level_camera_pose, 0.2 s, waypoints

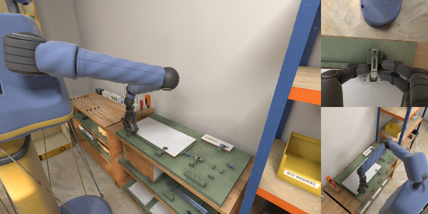R -244 698 1102, -3 100 3, -72 -4 69, 27, tips 0 -25 158, 15 26 160, -15 23 160. Base. Camera 751, 0 40 91, 100 1 0
R439674525497600503428496569027t500500500i500500500m500500500 B500500500

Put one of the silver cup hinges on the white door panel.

R440669525498600504428496569033t500497500i500503500m500504501
